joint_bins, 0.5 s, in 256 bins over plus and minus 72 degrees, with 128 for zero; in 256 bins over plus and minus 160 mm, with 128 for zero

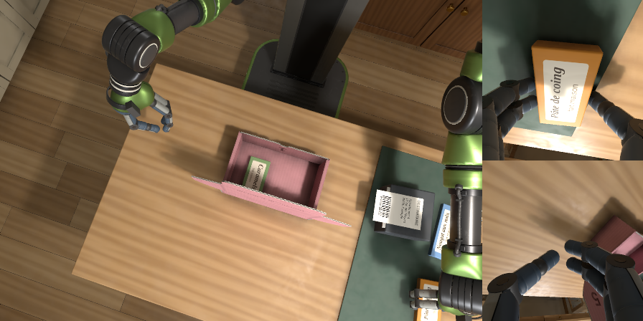R joints 14 5 118 -5 -89 -136, 529 -288 155, 15 36 -92, -62 76 20, 6, tips 0 -12 146, 12 11 146, -12 11 147. L joints 17 44 34 -39 -63 -82, 724 466 26, 26 -2 -97, -10 99 -5, 56, tips 0 37 146, 12 -38 146, -12 -36 147. Torso joints 731. Base. Camera 693 -31 933, -18 -6 -98, -31 95 0

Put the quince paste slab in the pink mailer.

128 128 128 128 128 128 13 128 128 128 128 128 128 128 128 128 128 121 156 133 111 114 77 128 125 128 128 132 128 128 132 128 128 128 128 128
